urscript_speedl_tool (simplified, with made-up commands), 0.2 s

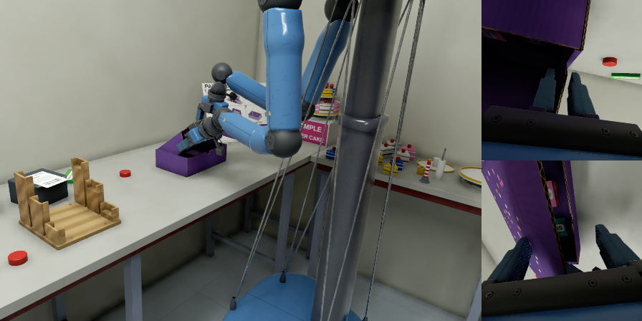R -97 395 1441, -18 97 13, 81 22 -54, 94. L -183 446 1366, -65 62 44, -54 3 -84, 22. Camera 559, 2 34 94, 100 -6 0

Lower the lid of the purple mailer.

right: speedl(in_tool([0.000, 0.000, 0.000, 0.00, 0.00, 0.00]), a=5)
right: rq_move(0)
left: speedl(in_tool([0.000, 0.000, 0.000, 0.00, 0.00, 0.00]), a=5)
left: rq_move(196)
